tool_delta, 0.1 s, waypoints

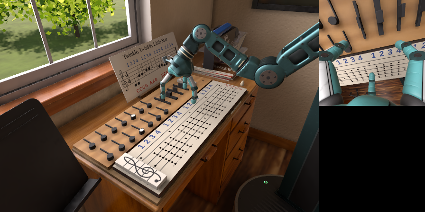R 72 443 793, 0 100 1, 98 0 18, 124, tips 0 -70 153, 61 35 152, -61 35 153. Base. Camera 528, -2 53 85, 100 3 0

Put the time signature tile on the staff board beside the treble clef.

R594544501500500509501t500500500i501500500m500500500 B500500501
